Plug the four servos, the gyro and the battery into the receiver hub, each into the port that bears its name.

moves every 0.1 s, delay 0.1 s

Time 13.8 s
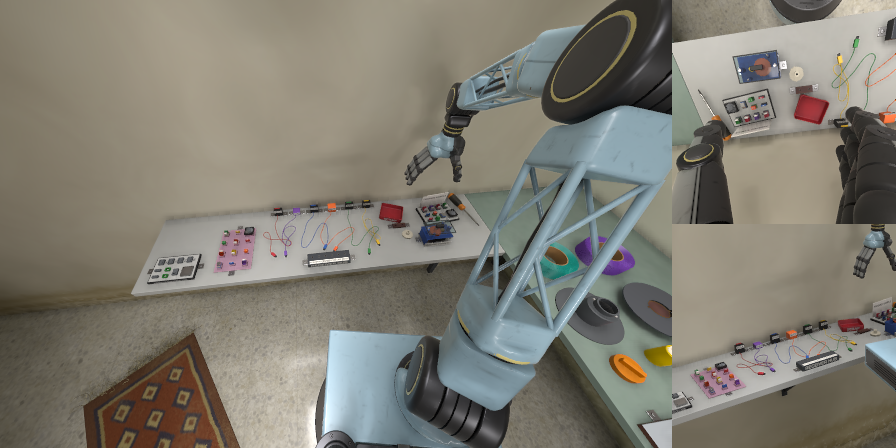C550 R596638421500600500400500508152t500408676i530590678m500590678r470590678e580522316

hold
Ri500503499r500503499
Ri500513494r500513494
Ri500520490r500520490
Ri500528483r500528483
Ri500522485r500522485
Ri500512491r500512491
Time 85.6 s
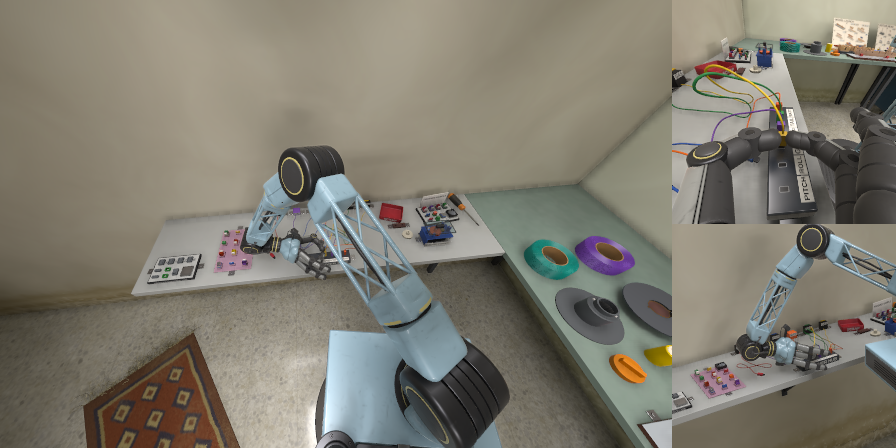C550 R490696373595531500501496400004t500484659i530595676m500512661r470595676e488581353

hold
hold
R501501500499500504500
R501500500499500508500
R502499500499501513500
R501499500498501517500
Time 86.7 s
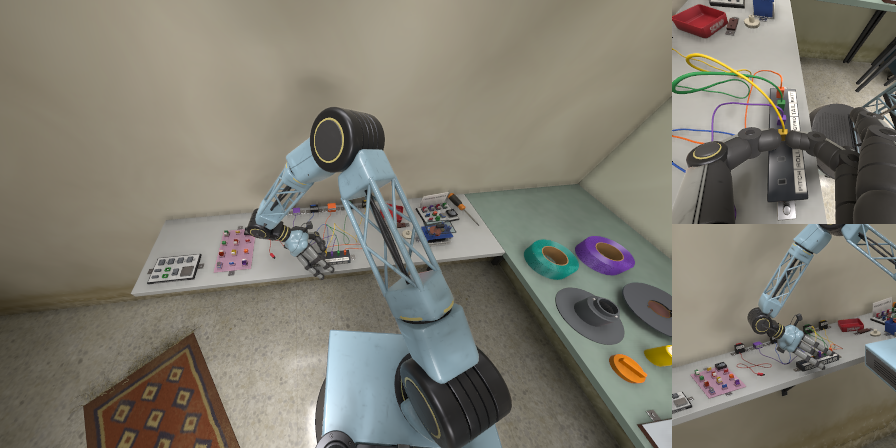C550 R490696373576565497503492400004t500484659i530595676m500512661r470595676e508562353

R502499500497501519500
R502499500497500519500
R502499499497500520500
R502500500497501520500
R502500500497501520500
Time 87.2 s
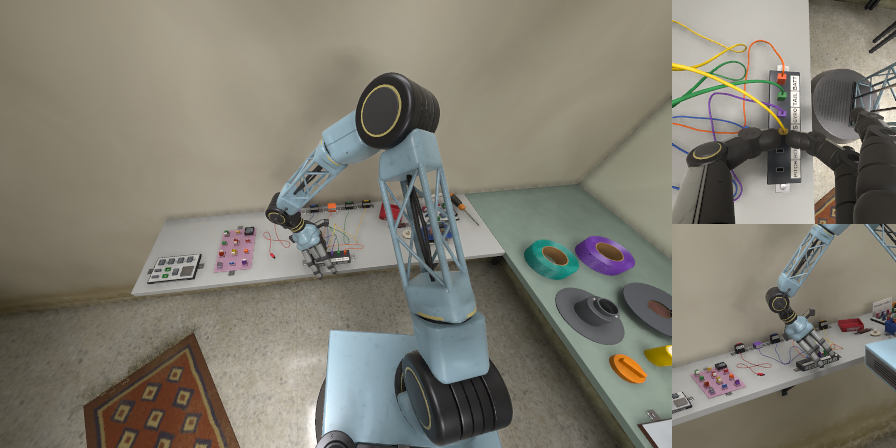C550 R490696373545589494506490401004t500484659i530595676m500512661r470595676e529549351

R502501500497500520500
R503501500498500519500
R502502499498500515500
R501502499498500510500
hold
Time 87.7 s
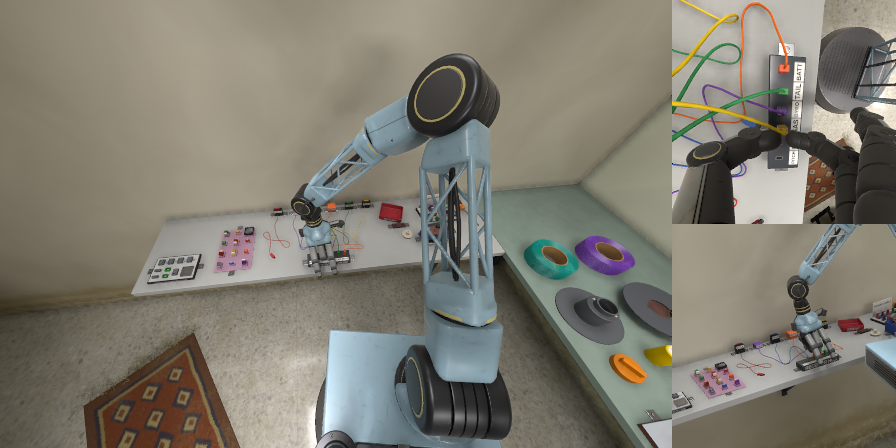C550 R490696373515599491510489401004t500484658i530595676m500512661r470595676e551543348

R501502500499500502500
hold
hold
Rm500475482
hold
R500503499
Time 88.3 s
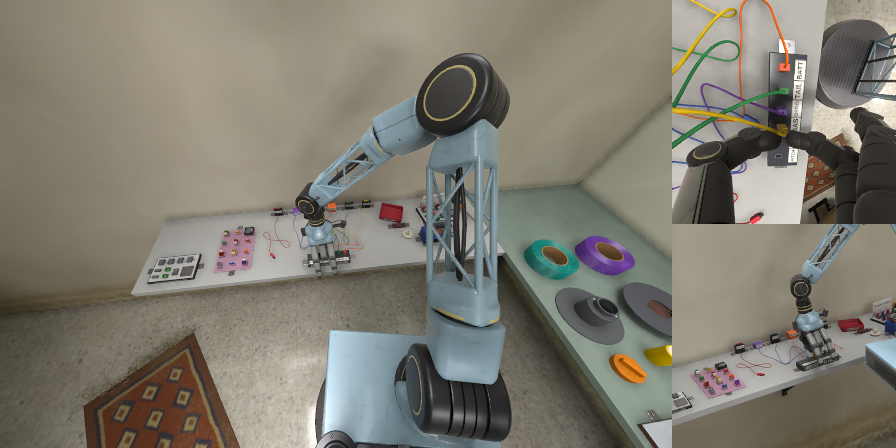C550 R491696373511599490510489401004t500484658i530595676m500512661r470595676e555543348

R500505499
R500507500
R500509500
R500509500
R501510500
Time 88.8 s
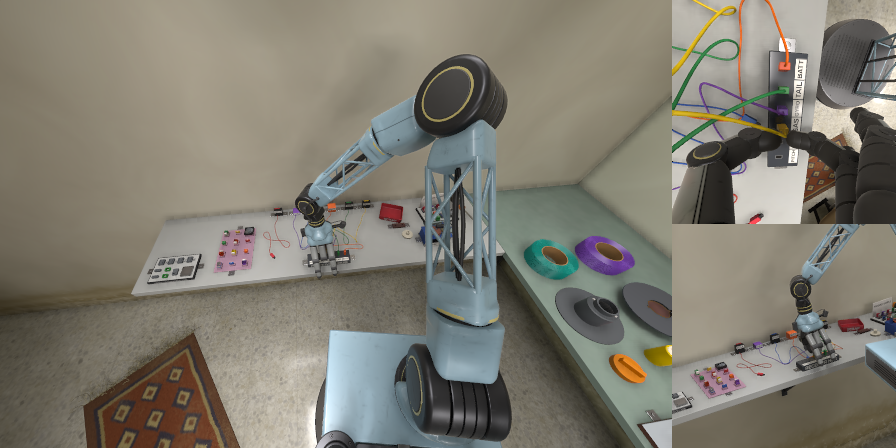C550 R490697373511599490510489401005t500485658i530595676m500513661r470595676e554544349

R501509500
hold
R501508499
hold
hold
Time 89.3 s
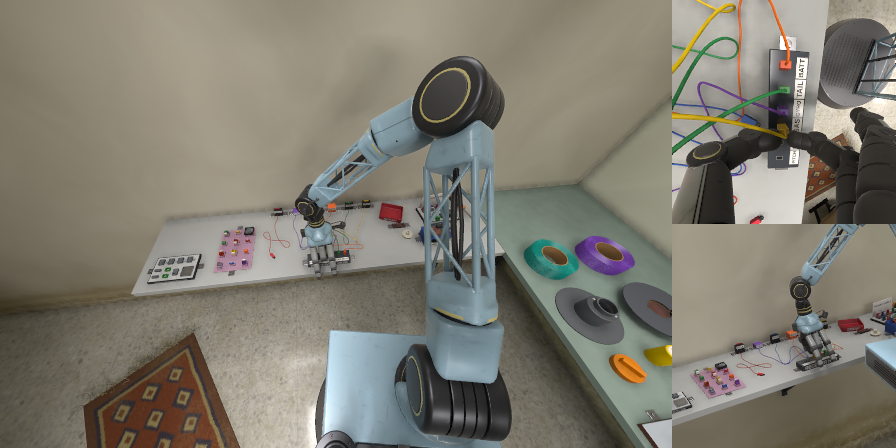C550 R490698373511599490510489401005t500485657i530595676m500513661r470595676e554544349

R502506499499500501500t500508496m500486493
R502504499499501502500t500501500m500499500
Rt500499500m500501500
R502504499500500500500
Rt500499500m500502501
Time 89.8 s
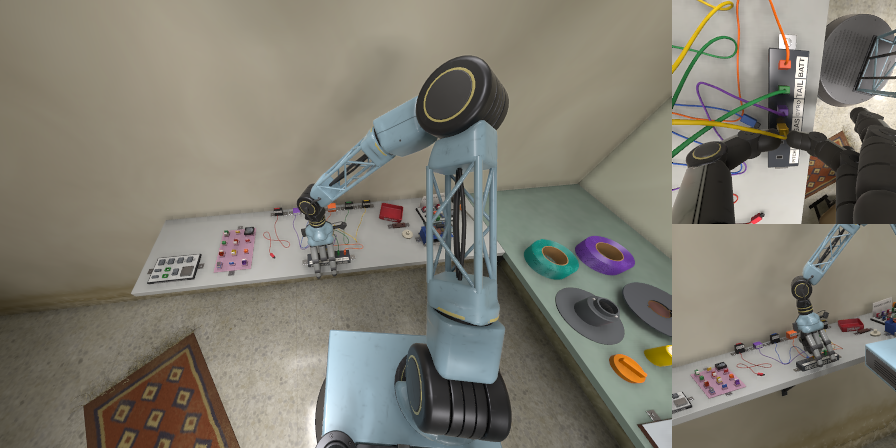C550 R490698373509599490510489401005t500484658i530595676m500513660r470595676e555544349

Rt500498500m500502501
Rt500494500i500502499m500507501r500502499
Rt500492501i500515492m500509500r500515492
Rt500493501i500517491m500506500r500520489
Rt500498500i500516490m500502499r500520488
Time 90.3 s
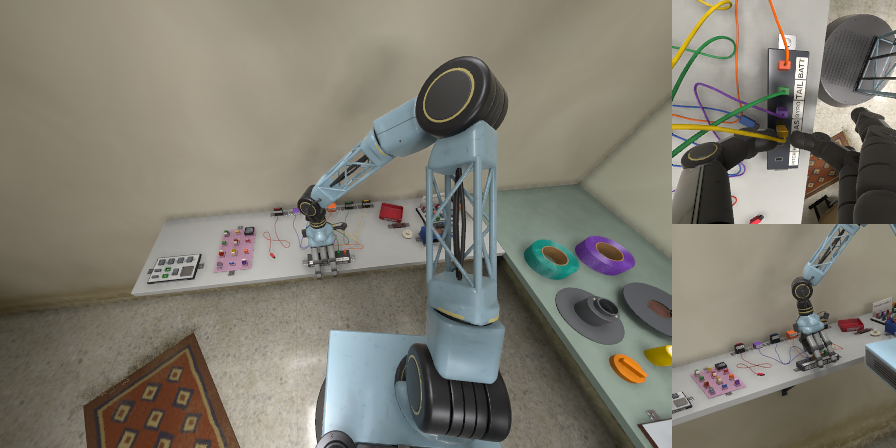C550 R490698373509599490510489401013t500481657i530596676m500517661r470596676e556544349

R500499501i500514490m500499499r500515489
R500496501i500512490r500511491
R500493500i500510492m500499500
R499486501499497500500
R498479502498493501500r500502498
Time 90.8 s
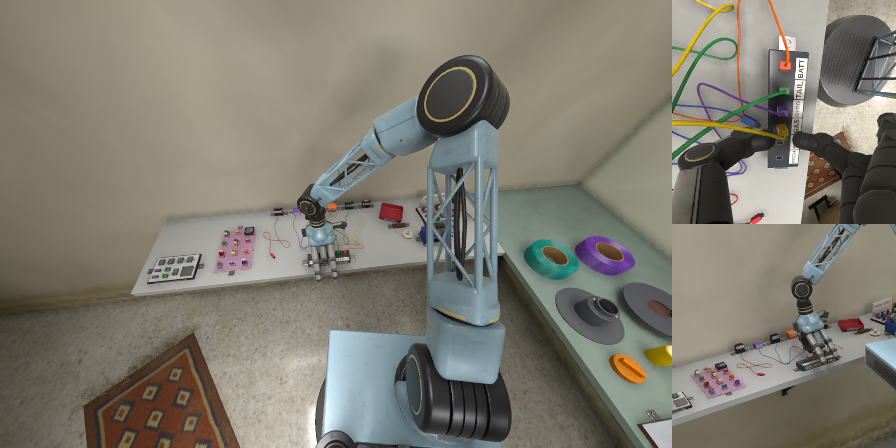C550 R490697373509599490510489401020t500477657i530621660m500520660r470622659e556544349

R498476502497488501500i500501499
R499476501497484501500
R498477501496482502500
R496479501496482502500
R489484502496482501500
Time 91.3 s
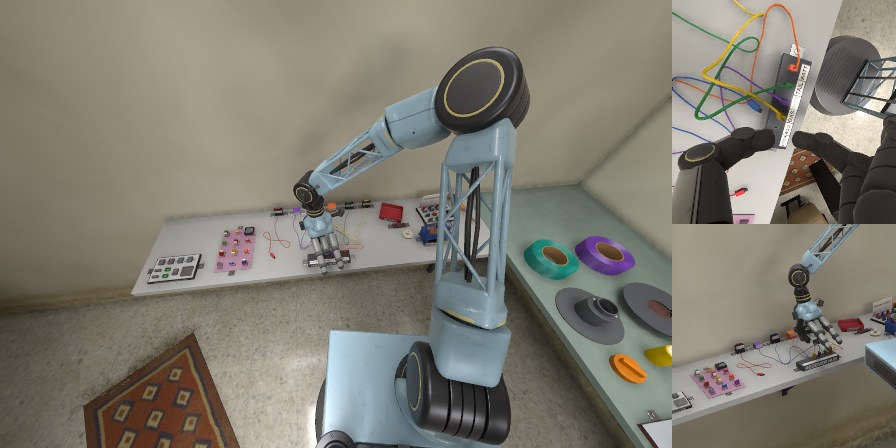C550 R489684374510599487534485407019t500477658i530624657m500520660r470624657e562541346

R481490502496482501500
R477495503496482501500
R477497503496482501500
R476499503496482502500
R476501502496483502500
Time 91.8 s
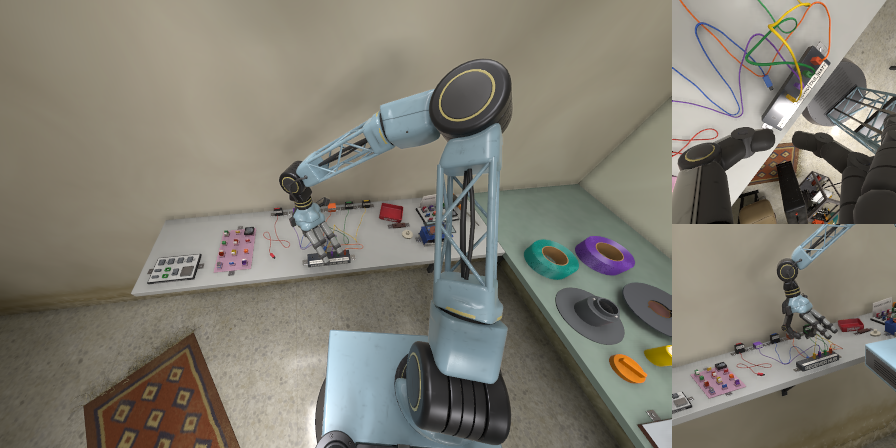C550 R480679375512598484564480426019t500477658i530625657m500520660r470624657e561547351

R476501502496483502500
R476502503497482501500
R476503503497482501500
R476503502497482502500
R477502502496482502500
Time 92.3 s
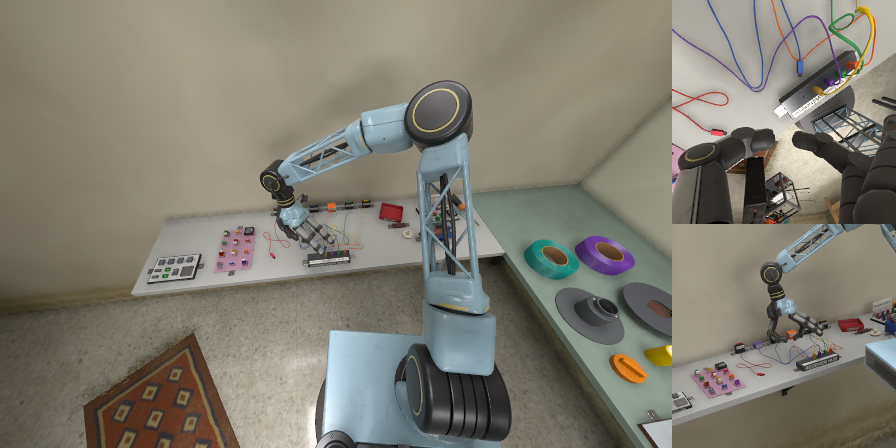C550 R467680377516597481585477453019t500477658i530625657m500520660r470624657e553558360

R477503502496482502500
R476504503497483502500
R476503502497483502500
R477503502497482502500
R477505503496482502500
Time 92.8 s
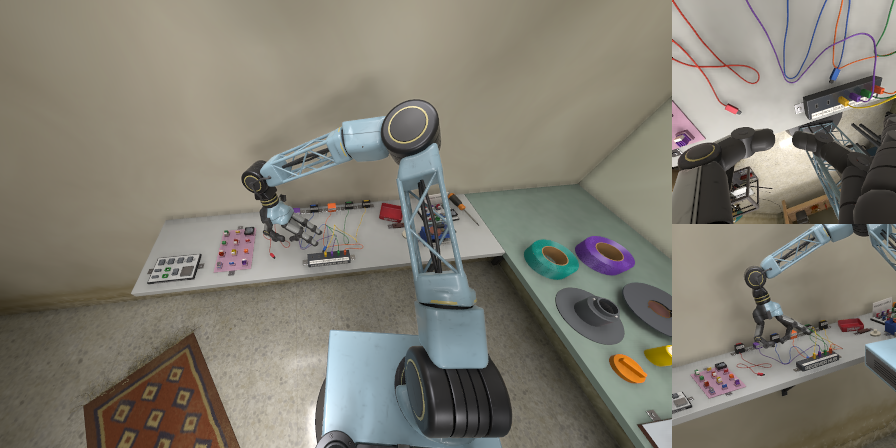C550 R455681378519596480596478483019t500477658i530625657m500520660r470624657e543568366

R477506503496482501500
R477506502497482501500
R477507501497482502500
R478508502497482502500
R480512502497483502500
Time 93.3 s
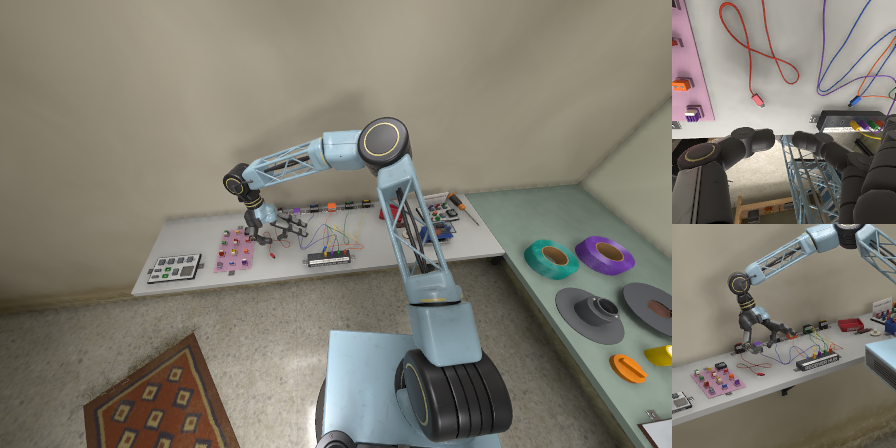C550 R442684379523595480596481519019t500477658i530625657m500520660r470624657e531579370

R482515501496483502500
R488519501496482502500
R494521501497482502500
R498519500497482502500
R499515499497483502500
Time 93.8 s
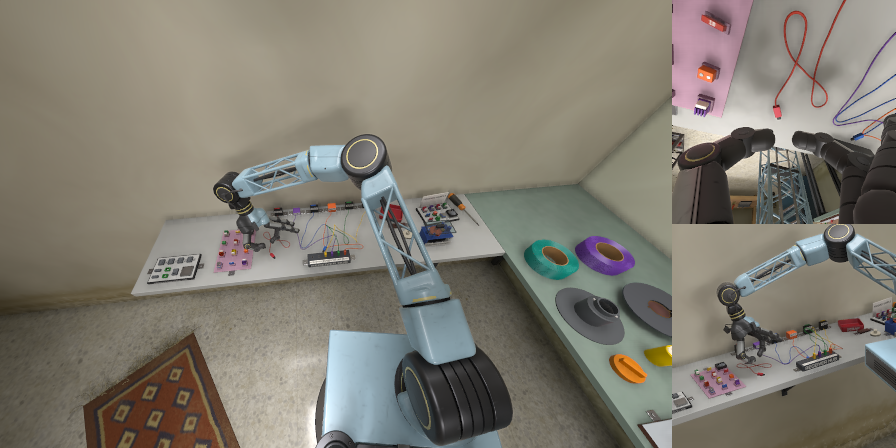C550 R433692381526595482585487552019t500477658i530625657m500520660r470624657e522591372

R500510499498487501500
R501506500499491501500
hold
R500500500500499500500
hold
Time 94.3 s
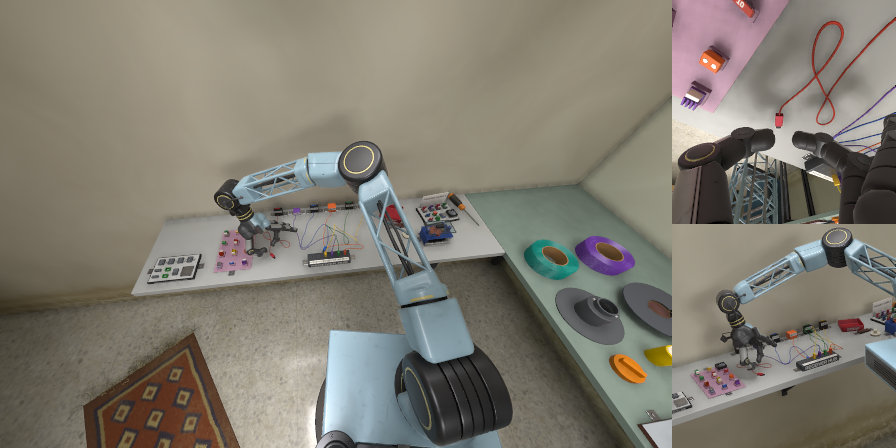C550 R433698380528595484569491571019t500477658i530625657m500520660r470624657e521595373

R500500500
hold
hold
R500505499500502500500t500501500
R499511499500503500500
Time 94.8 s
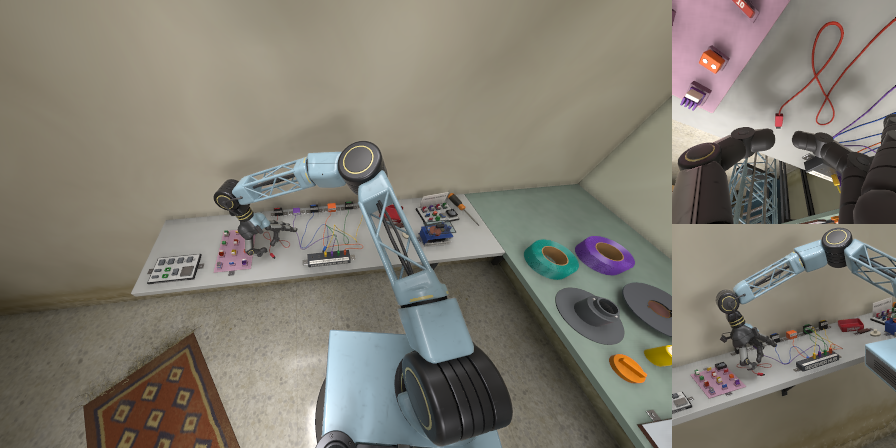C550 R433698381528595485569491572019t500477658i530625657m500520660r470624657e521595373

R499516499500504500500
R499518499500504500500
R500516500
R500512500
R500507500
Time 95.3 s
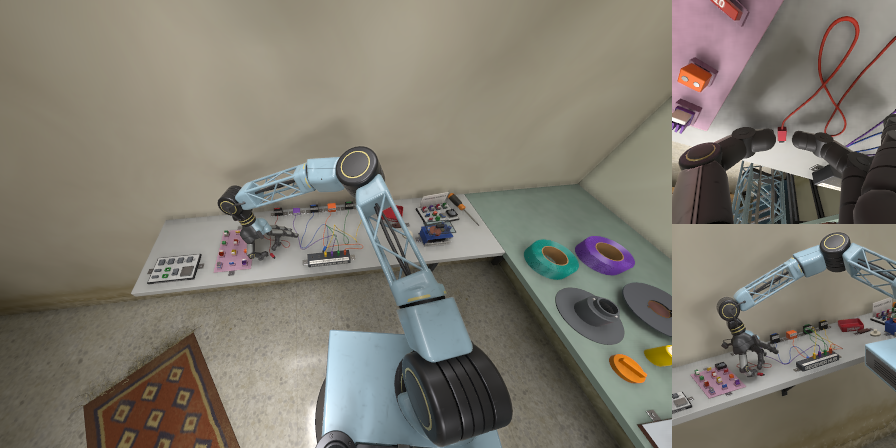C550 R432706380528595483573491567019t500478658i530625657m500520660r470624657e520600374

R500505500
hold
Rt500500501
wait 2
Rt500500502
hold
Rt500499502
hold
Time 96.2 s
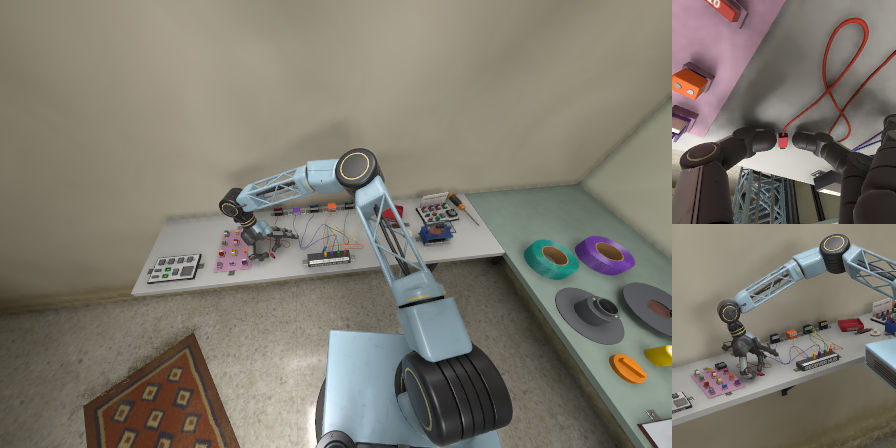C550 R432708380527595483573491568018t500479658i530625657m500520660r470624657e519601374

R501502500t500501501m500498500
Rt500504501m500495500
Rt500504500m500495500
Rt500504500m500495500
R501501500t500503501m500495500
Rm500495500
Rt500500499i500499501m500496498r500500501
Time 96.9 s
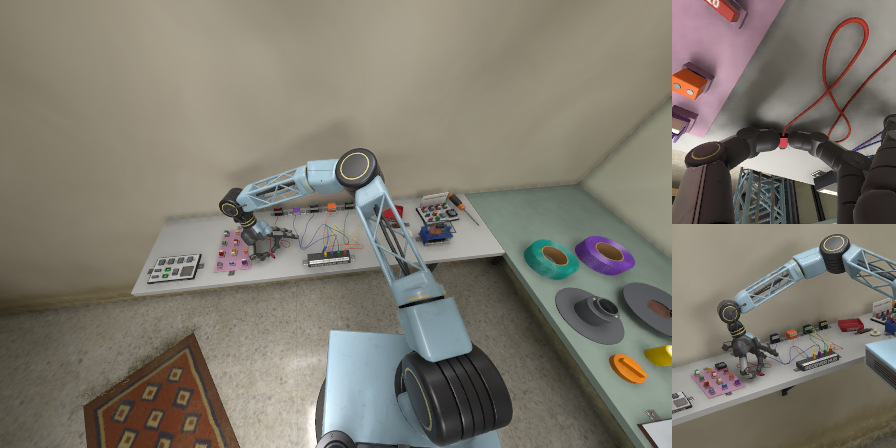C550 R432708380527595483573491567008t500483657i530625657m500515660r470624657e519601374

Ri500496503m500495497r500497503
Rt500503498i500495505m500494496r500495504
R501501499i500495505m500495497r500494505
Ri500496504m500495498r500495504
Ri500499501
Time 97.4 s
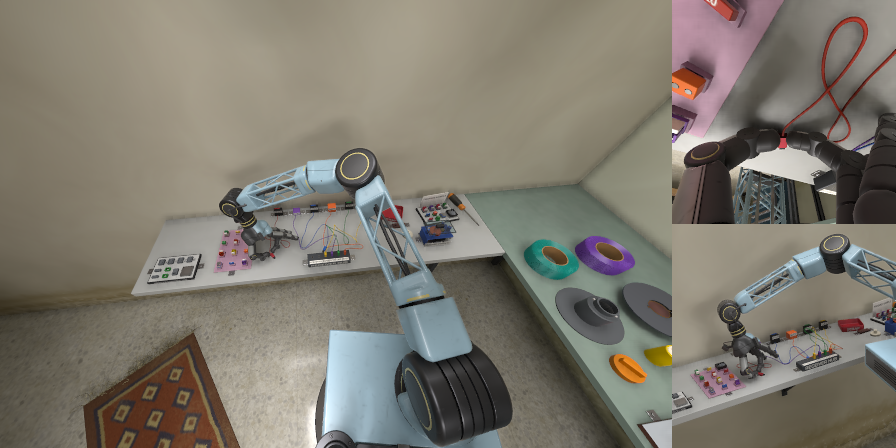C550 R432708380527595483573491567006t500483657i530620661m500513660r470619661e519601374

hold
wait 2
R500499500502502499500
R500496499505505498500
R500490499509509497500r500499501
R500485499512511496500r500498501
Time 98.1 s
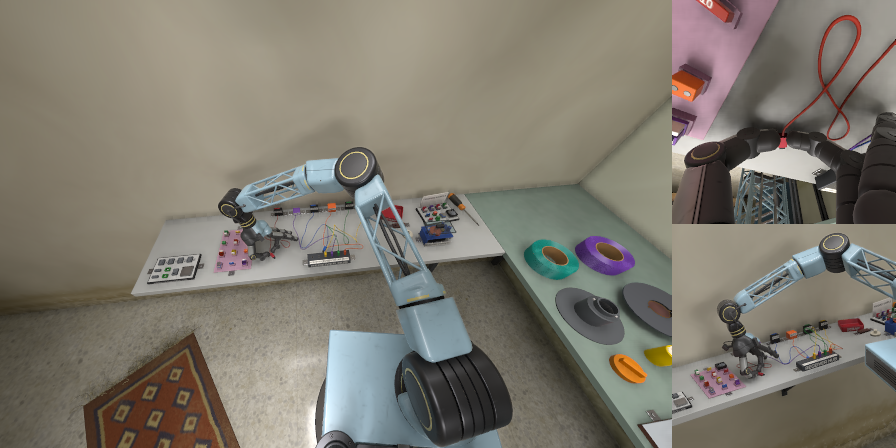C550 R432708380528595484575489565006t500483657i530620662m500513660r470617663e519599373

R500482498514512496500
R500480499514512495500
R500479499514512495500
R501479499514512495500r500501500
R504481498514512495500
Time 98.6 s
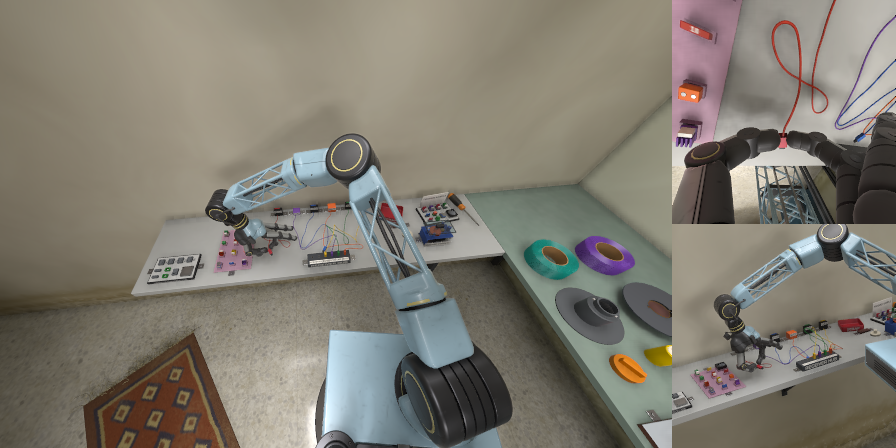C550 R432698380535594502586468540006t500483657i530620662m500513660r470615664e513585367

R507481498514512495500
R510484497513512495500
R513486497513512495500
R516490497514513495500
R518492496514513495500
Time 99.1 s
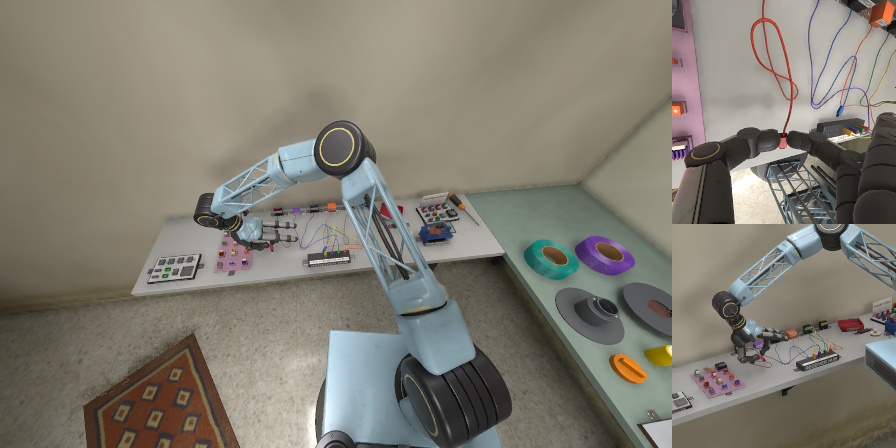C550 R436690379544589514588454512006t500483657i530620662m500513660r470616664e508574360

R518494496513512495500
R519495496513512495500
R519497496514512494500
R519498497514512494500
R518499497513512495500
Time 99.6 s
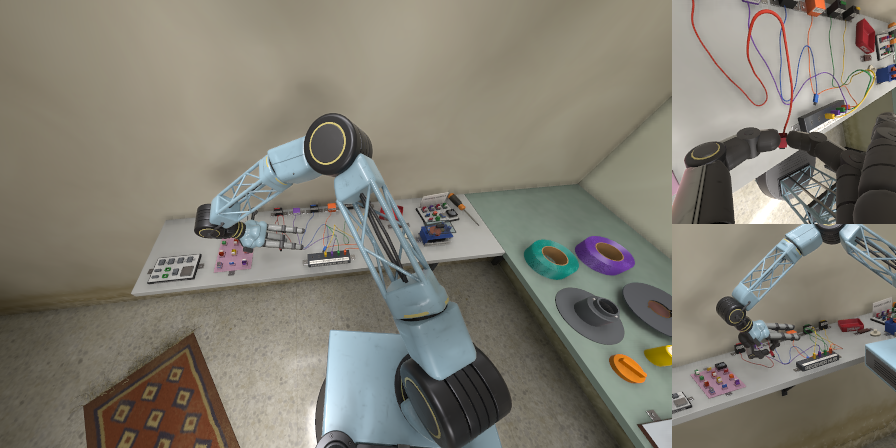C550 R447686377558578525581447475006t500483657i530620662m500513660r470616664e503567354

R519500497513513495500
R520500496514513495500
R519501496514512495500
R519501497513512495500
R519501497513512495500
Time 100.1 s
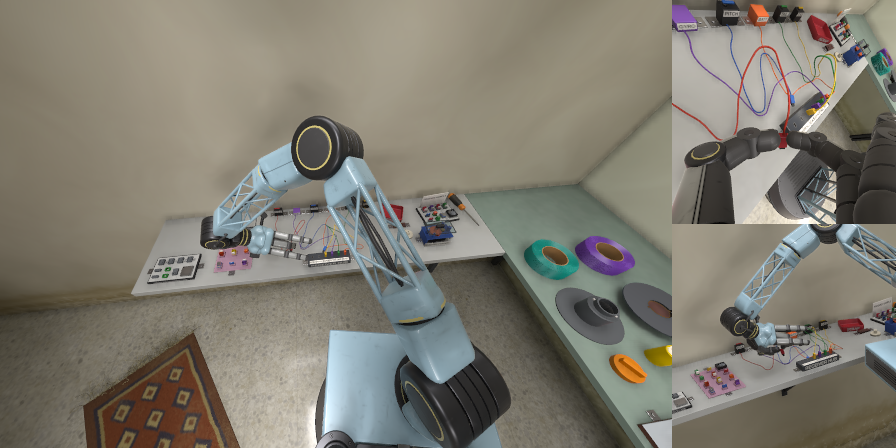C550 R458685375571565528567451444006t500483657i530620662m500513660r470616664e498566350

R519501497513512495500e492507500
R519502497514513495500
R520503498514513495500
R520502498513512494500
R519502497513512495500e489506496
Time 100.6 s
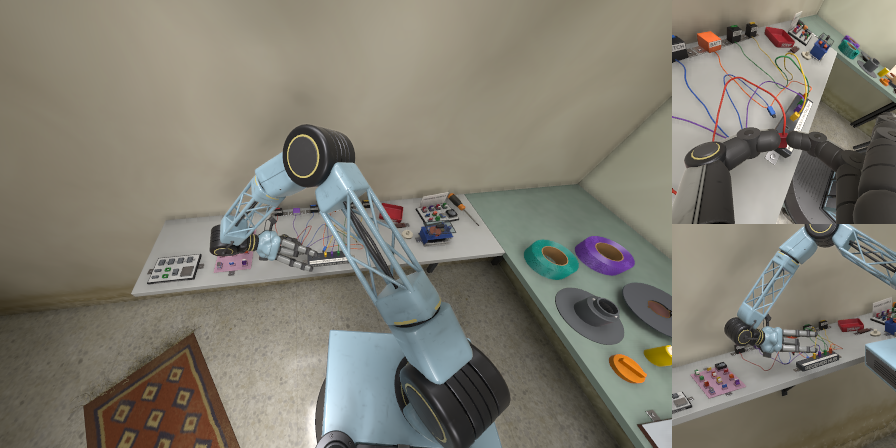C550 R469686373583551524546464419006t500483657i530620662m500513660r470616664e493570349

R519504497513513495500e483502489
R518506498514513495500e483505491
R517508499514512495500
R514511500513512495500
R510512500512512495500
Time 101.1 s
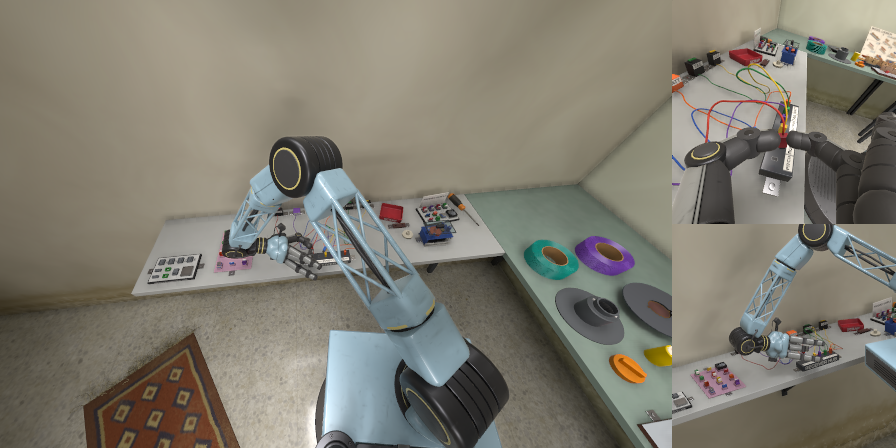C550 R479688372591538516524482405006t500483657i530620662m500513660r470616664e487573347

R505510501510509496500
R504508501507506498500
R503505500
R502504500
R501502500500500500500r500499500
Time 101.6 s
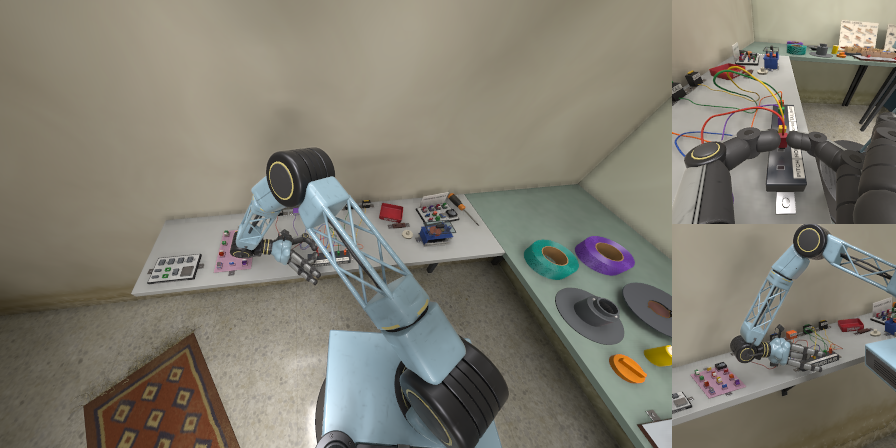C550 R483694372595530506507499400006t500483657i530620662m500513660r470616664e483580348

Ri500499501r500498501
Ri500498501r500497502
hold
Ri500499501r500498502
Ri500495503r500498501
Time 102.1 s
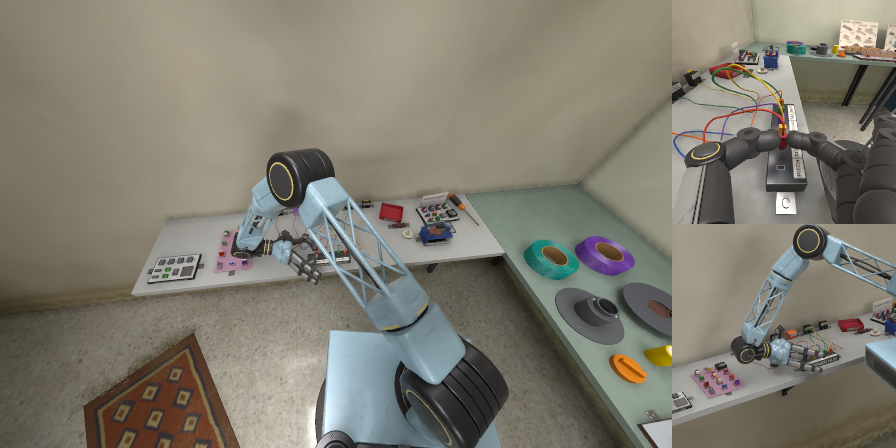C550 R483694372595530506507499400006t500483657i530618663m500513660r470614665e483581348

hold
Ri500498502
Ri500498501
R501500500501500502500
R502500501501501503500i500502498
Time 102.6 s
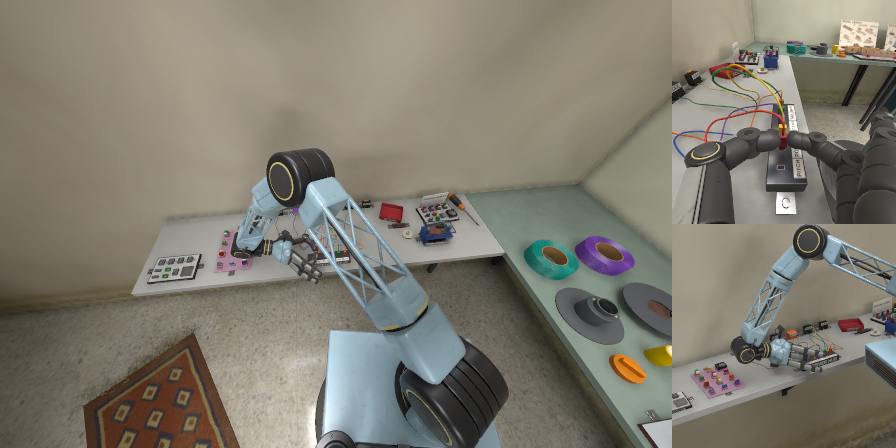C550 R483694372595530506507499400006t500483657i530615665m500513660r470611667e483581348

R502501501500501504500
R502503501500500504500
R502503500
R502503500
R502504500
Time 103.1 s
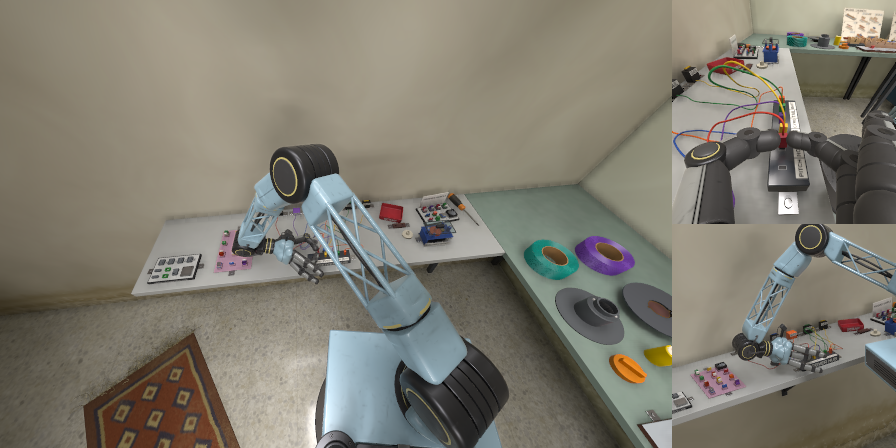C550 R484695373594535506506500400006t500483657i530612667m500513660r470611667e485578349

R502503500
R501502500
R500503500
Rr500501500
Ri500506495r500502499
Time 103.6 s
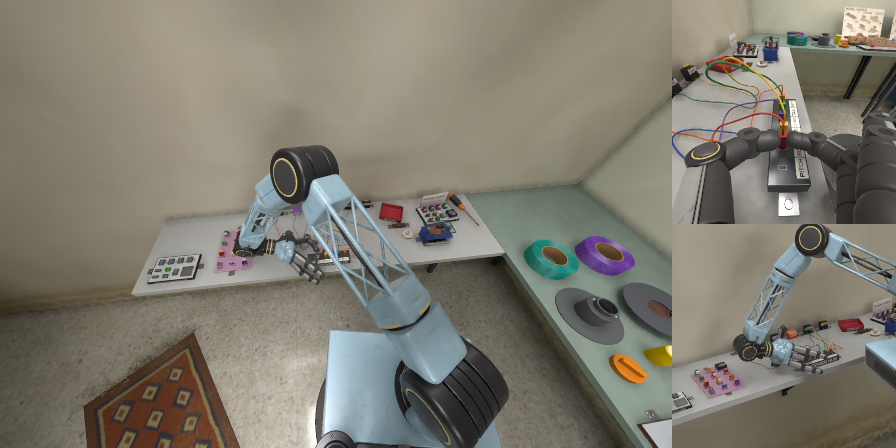C550 R484697373593535506506500400006t500483657i530612667m500513660r470611667e485579349

R501500500m500495498r500502499
Rt500504498i500505496m500494497r500499500
Ri500503498m500493496r500496502
Rt500505498i500501499m500492496r500494504
R501500500i500499500m500491496r500494504
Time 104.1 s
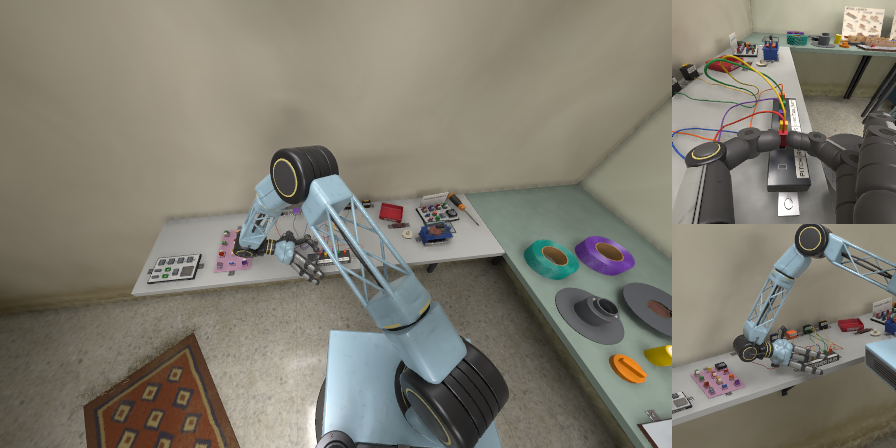C550 R484697372593535506506500400005t500484657i530613667m500512660r470611667e485579349

R501501500t500506497i500498501m500490495r500494504
Ri500494504r500492504
R501502500t500507496i500492505m500489494r500493504
R501502500i500492505r500493504
R502502500i500493504r500495503
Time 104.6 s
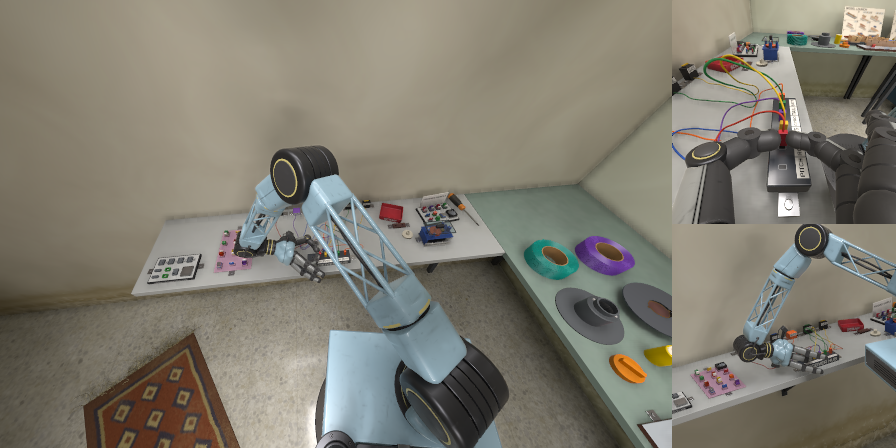C550 R485697373594535506506500400005t500484658i530610668m500512660r470602672e485580349

R502502500t500508495i500494503m500486492r500496502
R501502500t500509495
R501502500i500497501m500485492r500500499
R501502500t500510494i500498501m500484491r500502499
Ri500500499r500504498
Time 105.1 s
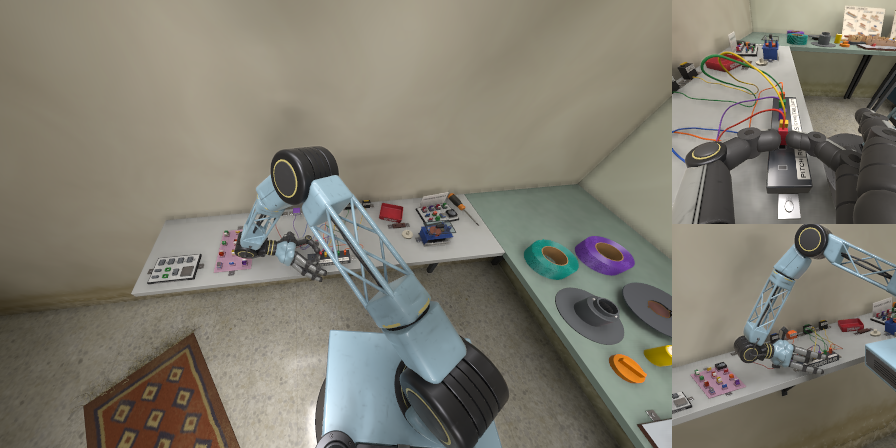C550 R485698373594535506506500400005t500484658i530600674m500512660r470596676e485580350

Rt500511494i500502499m500483490r500504498
Rt500511493m500482489
Rt500512493r500502499
Rm500481488r500501500
R500501500501500498500
R499501500501500495500t500513492i500498501m500480487r500498501
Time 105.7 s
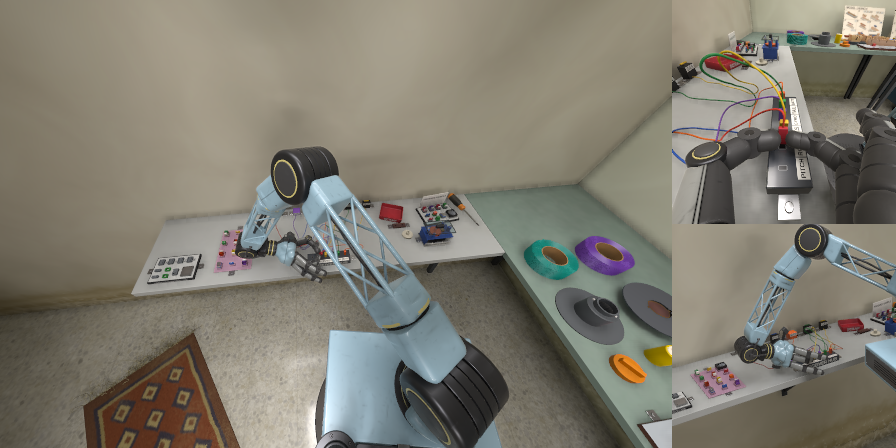C550 R485699373594535506506500400005t500484658i530601673m500512661r470601673e485580350

R498501500501500493500
R498502500501500492500t500514492i500497502m500478486r500497501e483516494
R499502500501500493500e482513491
R499502500500500495500t500515491i500497501m500477485r500497501e485508491
R500502500e490503493
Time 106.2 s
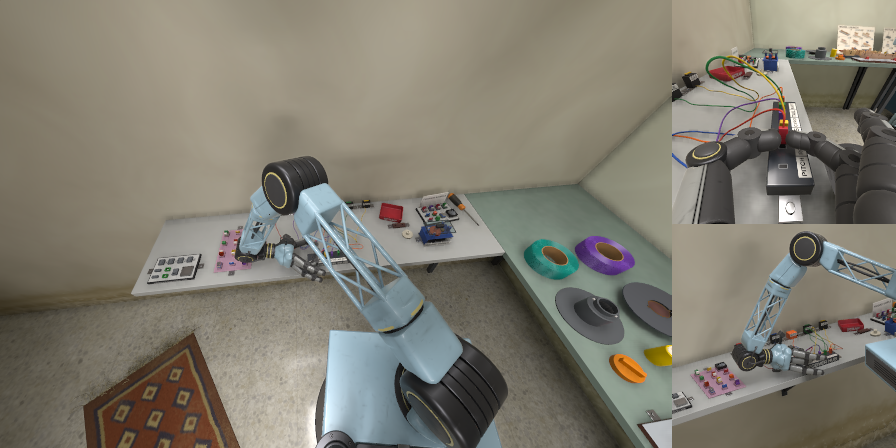C550 R485698373597523506506501400005t500484658i530599675m500512661r470598675e478586348

Ri500497501m500477484r500498501
hold
hold
R500503500
hold
R500504500500500500500
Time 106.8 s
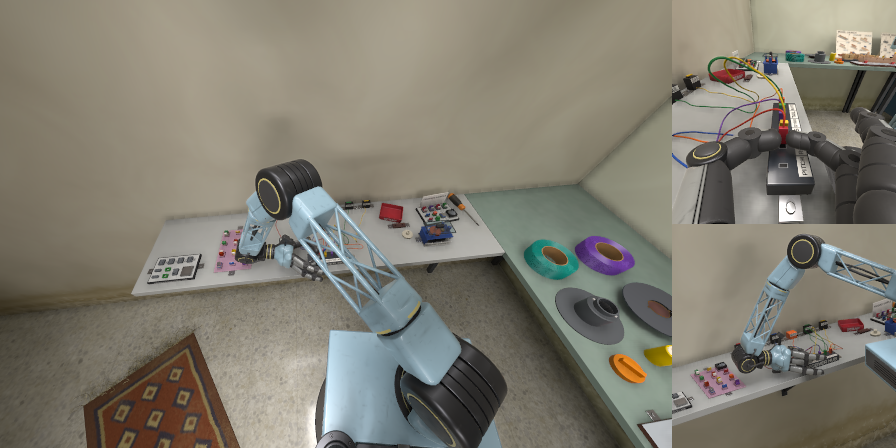C550 R484699373597522506506501400004t500484658i530595676m500512661r470596676e476587346

R499505499
hold
R499503500
hold
hold
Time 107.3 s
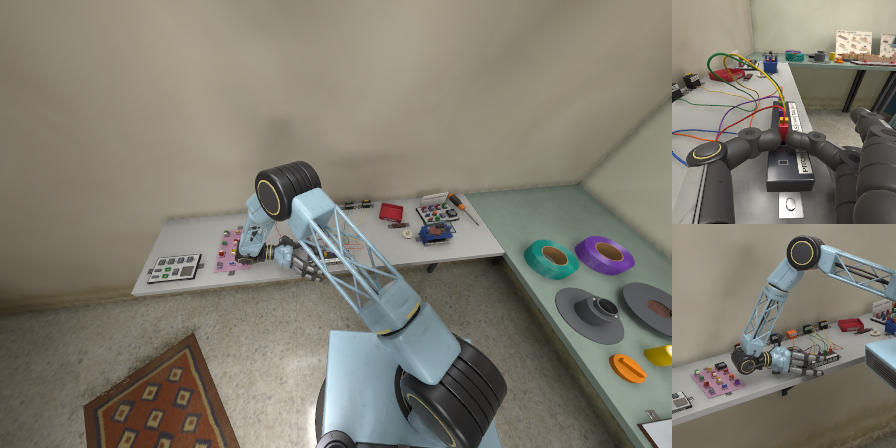C550 R484700373598521506506501400004t500484658i530595676m500512661r470596676e475588346

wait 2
R499502499
R498502499
R497503499
hold
R499502500
R500501500
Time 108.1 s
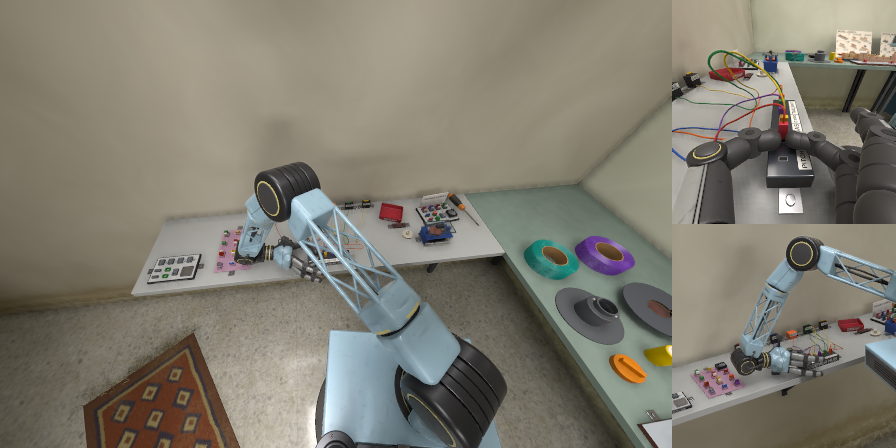C550 R483700372598521506506501400004t500484659i530595676m500512661r470596676e475589346

R500502500
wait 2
R500501500t500513491i500499500m500480487r500499501
R500500500t500512492m500482489
R500498500t500511492m500483490
R500497500m500484491
R500496500500500503500t500509494m500486492r500499500
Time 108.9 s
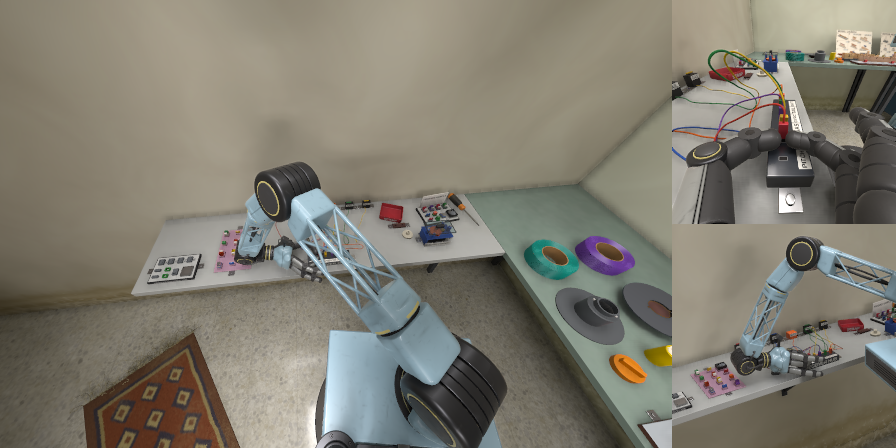C550 R483700372597522506506501400004t500484658i530594676m500512661r470595676e475589345

R500494500499500507500t500510493m500485491
R500493499498499512500
R500493499498499516500t500507495m500490494
R500491499497499518500t500506496m500491495
R501491500497500518500m500490494
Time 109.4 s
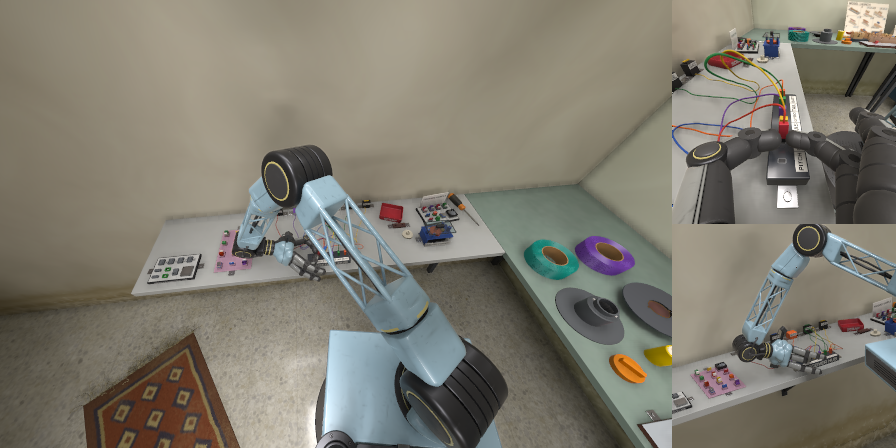C550 R483698372593537507507500400004t500484658i530594676m500512661r470594677e482578346

R500491500497500518500t500507495m500488493
R498492500497499518500t500508495m500487492
R498494499497499518500m500486492r500501500
R497496499497500518500
R496498499496500518500
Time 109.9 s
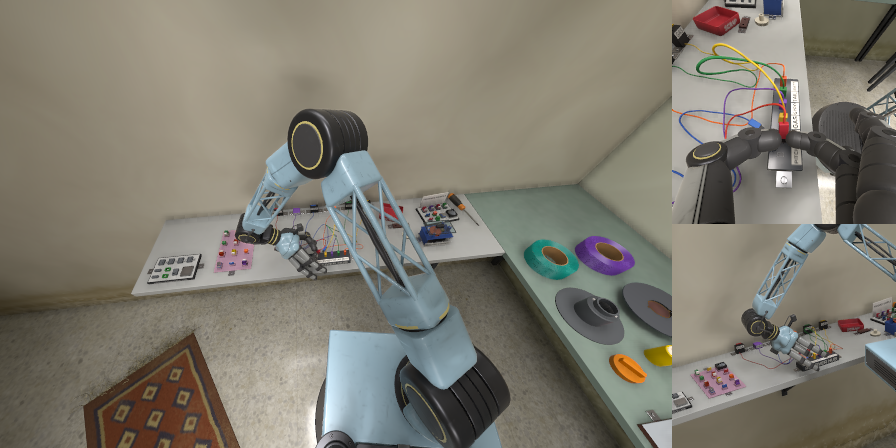C550 R482694372573568506510498400005t500484658i530594676m500512661r470595676e498559345

R496499498496499518500
R497500498497499518500
R497501498497499518500
R497502498497500519500
R498502499497500519500
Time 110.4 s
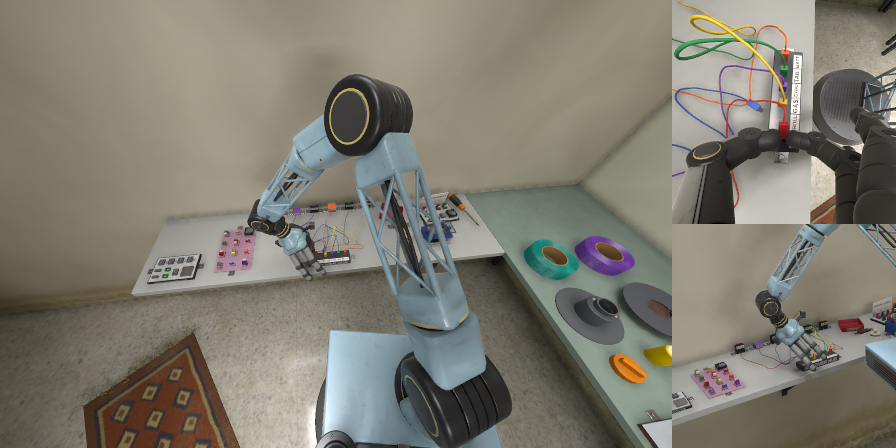C550 R479695371546588502513496401005t500484658i530594676m500512661r470595676e516547344

R498503499497499518500
R498504498496499518500
R500506499496499518500
R502506500497499518500
R502506500497499519500
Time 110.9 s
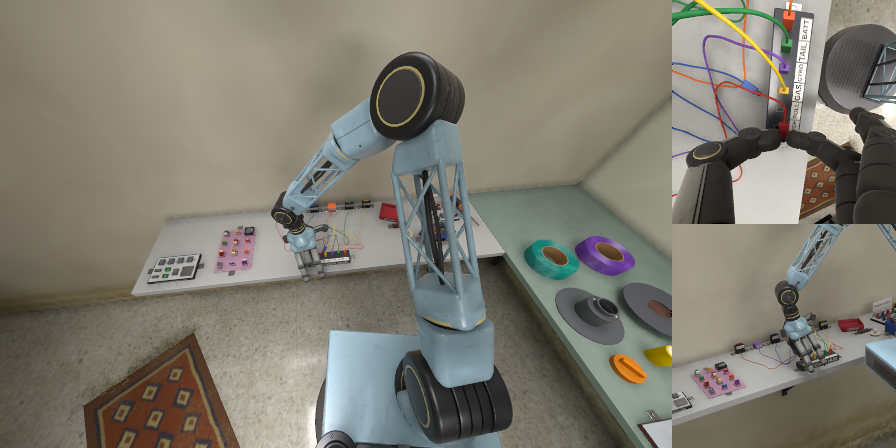C550 R477697370515599498515496401005t500484658i530594676m500512661r470595676e534541344

R502506500497499518500
R503506500497500514500
R502505500498500510500
Rt500507496m500488493r500499500
R501502500t500505497i500500501m500492495
